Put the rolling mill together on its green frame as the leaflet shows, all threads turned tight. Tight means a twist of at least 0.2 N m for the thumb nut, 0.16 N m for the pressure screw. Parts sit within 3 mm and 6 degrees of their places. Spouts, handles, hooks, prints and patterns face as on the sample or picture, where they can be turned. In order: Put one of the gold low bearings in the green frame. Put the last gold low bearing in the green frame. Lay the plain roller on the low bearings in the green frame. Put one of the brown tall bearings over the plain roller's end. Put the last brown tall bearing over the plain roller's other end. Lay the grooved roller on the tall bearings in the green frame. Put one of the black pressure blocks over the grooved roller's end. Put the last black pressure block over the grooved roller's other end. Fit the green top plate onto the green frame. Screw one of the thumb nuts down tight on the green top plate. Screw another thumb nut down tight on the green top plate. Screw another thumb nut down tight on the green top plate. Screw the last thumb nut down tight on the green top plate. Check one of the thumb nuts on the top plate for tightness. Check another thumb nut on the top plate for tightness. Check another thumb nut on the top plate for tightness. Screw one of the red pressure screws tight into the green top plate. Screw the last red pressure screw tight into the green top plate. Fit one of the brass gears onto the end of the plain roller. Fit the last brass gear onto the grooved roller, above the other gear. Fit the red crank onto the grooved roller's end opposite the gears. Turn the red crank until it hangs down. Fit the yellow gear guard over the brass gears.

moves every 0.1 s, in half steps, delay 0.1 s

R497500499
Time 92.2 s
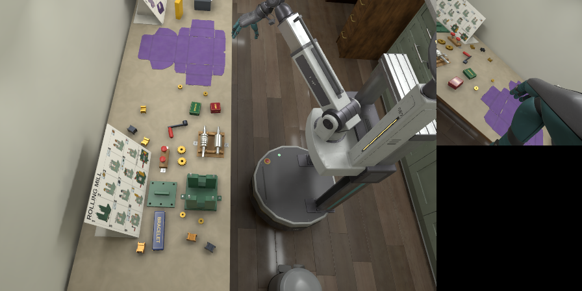C562 R552760548500600500400500498093t515490622i521603619m504605623r487605619l472601598e592721534

R497502499
Re499500498
Re499498498
Re500498500
Re502496499
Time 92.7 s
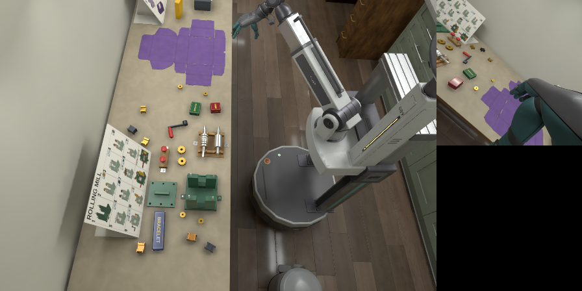C562 R552760548500600500400500498093t515490622i521603619m504605623r487605619l472601598e592721533

Re502496499
Re502496499
Re502496499
Re502496499
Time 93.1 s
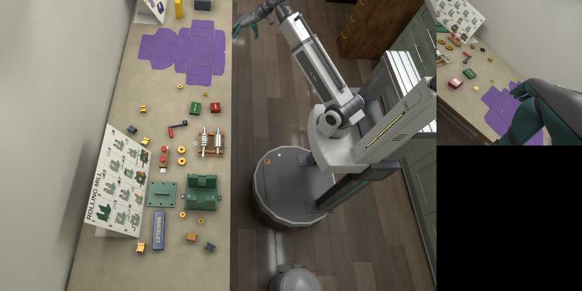C562 R552761548500600500400500498093t515490622i521603619m504605623r487605619l472601598e593720533

Re502496499
Re502496499
R497498499
hold
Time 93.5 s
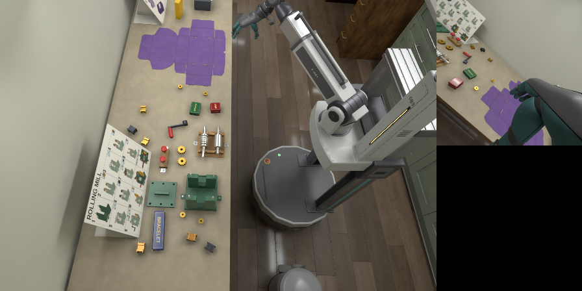C562 R552761548500600500400500498093t515490622i521603619m504605623r487605619l472601598e593719533

hold
hold
hold
B501499500
B507494500
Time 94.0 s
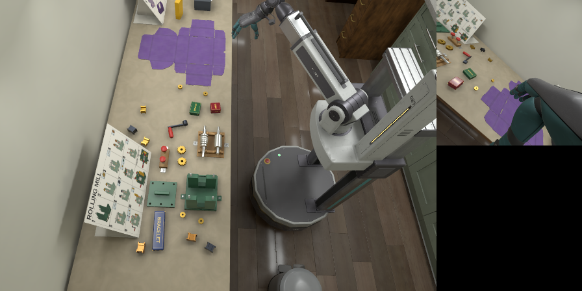C562 R552761547500600500400500498093t515490622i521603619m504605623r487605619l472601598e593719533

R496500501 B517486500
B528476500
B537468500
B543463500
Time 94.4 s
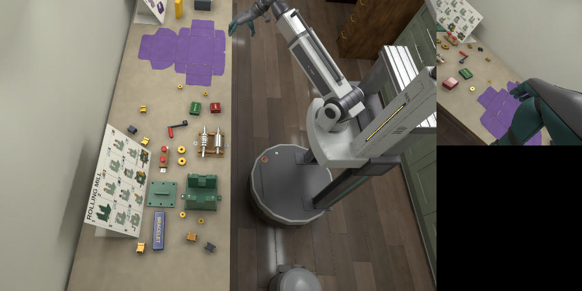C562 R545760552500600501400500498093t515490622i521603619m504605623r487605619l472601598e586719538

B545461500
B545462500
B541465500
B534470500
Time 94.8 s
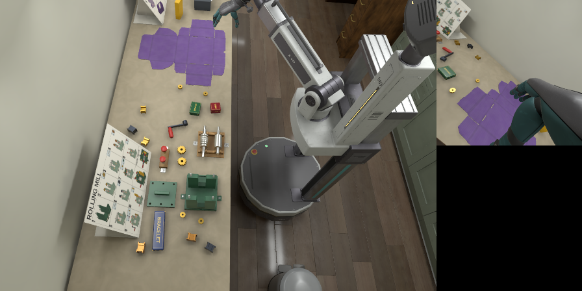C562 R526761569500600500400500498093t515490622i521603619m504605623r487605619l472601598e567719554

B525478500
B515488500
hold
hold
